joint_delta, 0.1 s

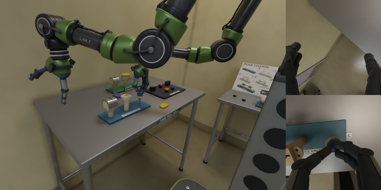R joints -31 10 83 35 -73 116, 467 76 943, 1 -1 -100, 0 -100 1, 4, tips 0 -12 144, 12 9 145, -12 10 145. L joints 28 17 85 0 -109 0, 570 487 1019, 49 27 -83, -73 -39 -56, 126, tips 0 75 145, 12 -74 147, -12 -74 147. Torso joints 808. Base. Camera -66 633 1240, 62 -68 -38, -72 -69 6

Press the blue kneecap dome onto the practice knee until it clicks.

R499502483501504497496t500503499i500498500m500498500 L499503497500499500500 T498 B500500500
